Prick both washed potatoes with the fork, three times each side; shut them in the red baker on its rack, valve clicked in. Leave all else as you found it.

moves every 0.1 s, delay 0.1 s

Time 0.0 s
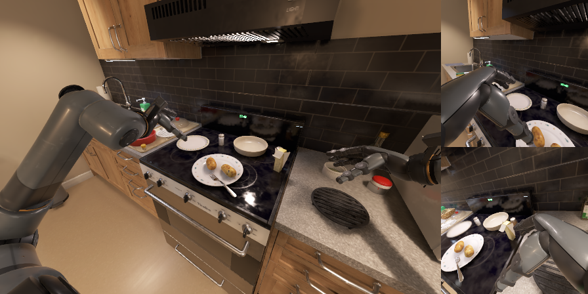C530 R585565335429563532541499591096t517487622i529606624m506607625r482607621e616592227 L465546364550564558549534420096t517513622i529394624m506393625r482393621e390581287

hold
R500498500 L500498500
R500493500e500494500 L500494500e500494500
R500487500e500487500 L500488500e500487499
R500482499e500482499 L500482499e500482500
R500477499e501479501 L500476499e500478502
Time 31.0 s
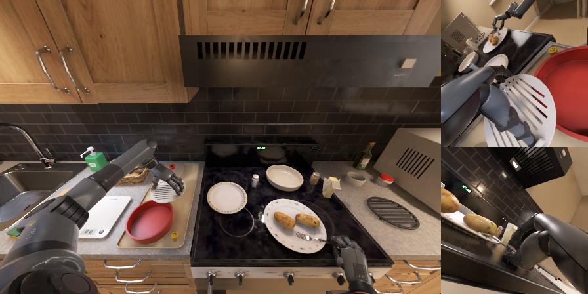C530 R613654326524558578521419554014t517533624i525563624m506562624r486559621e549632204 L433637379496600500402496522096t519517620i531378613m506377614r481387616e403582304

Rt500504500i500496500m500496500r501494500 L484501447499489499500e463487445
Rt500504500i500496500m500496500r500495500 L484501449499490499500t506536474e472495444
Rt500505500i500496500m500496500 L483502452499490499500e479499446
R500497500t500505500i500496500m500495500 L486502465499492500500e487499459
R500491499t500505500i500496500m500495500 L491501479500495500500e493498476
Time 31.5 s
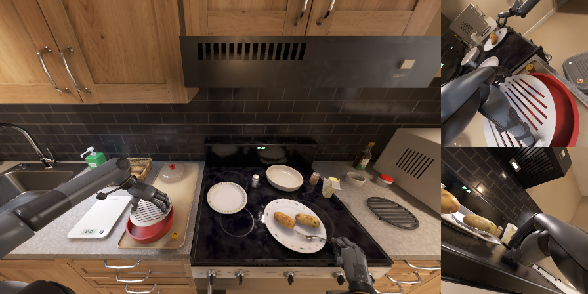C530 R613654326524558578521418554003t517538624i524558624m506556624r487552621e549632204 L424638354497600499400497504096t519517620i531378613m506377614r481387616e383577274

R500480500t500500499i500495500 L496500492e497498489
R500470501t500508497i500497499m500499499r500498499 L499501498499500500500e500501498
R500467500t503524490i499490495m500496497r500496498 L501500500
R500470500t505538481i499484492m500492495r500494497
R500480499t506540477i498480489m500489494 Lt506535474
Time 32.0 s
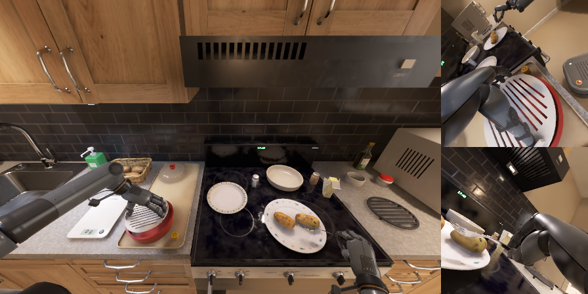C530 R613640326525558578521419554000t517540623i524555624m506553624r487551621e554632199 L422638348497600499400497500096t519517620i531378613m506377614r481387616e382576267

R500490499t506538478i498479489
R500497500
hold
hold
Lt507535474
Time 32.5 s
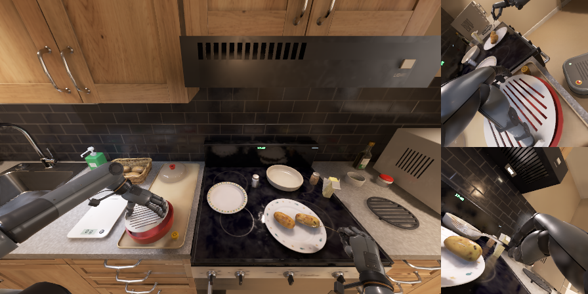C530 R613637326525558578521418554000t516542623i524555624m506553624r487551621e557632197 L422638348497600499400497500096t518517620i531378613m506377614r481387616e382576267

hold
hold
hold
hold
Lt508535474
hold
hold
hold
hold
hold
hold
hold
hold
hold
Rt507537479i498478489
hold
hold
hold
hold
hold
hold
Lt509535474
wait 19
Rt508536479
hold
hold
hold
hold
Lt510535474
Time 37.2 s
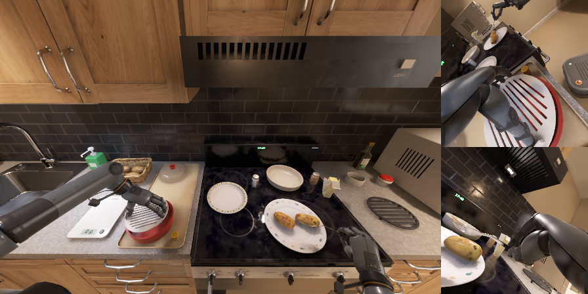C530 R613637326525558578521418554000t517542623i524555624m506553624r487551621e557632197 L422638348497600499400497500096t518518620i531378613m506377614r481387616e382576267

hold
hold
Lt509535474
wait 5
L500502500501500503500
L501504500503500507500
L503506500504500510500
L503508500505500512500
L502511499504500509500
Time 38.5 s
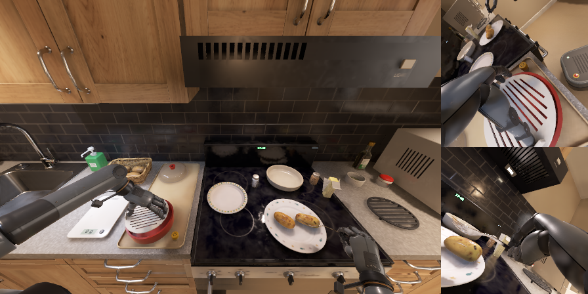C530 R613637326525558578521418554000t517542623i524555624m506553624r487551621e557632197 L422639348490600501400490500096t518518620i531378613m506377614r481387616e381574267

L501512499
L500512500
L501511500
L503509499
L505508498e500499501
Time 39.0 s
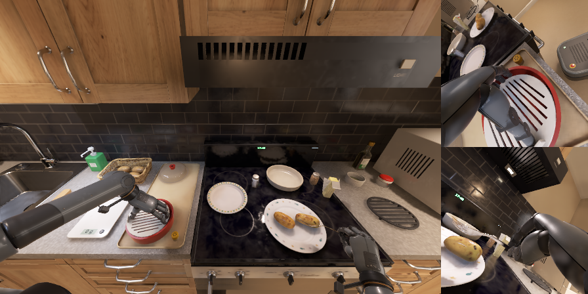C530 R613637326525558578521418554000t517542623i524555624m506553624r487551621e557632197 L423646348480598505402480499096t518518620i531378613m506377614r481387616e381574267

L504506498500500499500t508535474
L502505499499500497500
L499507500498500493500
Rt507536480i498477488m500488494 L497509501497500491500
L497508501497500491500
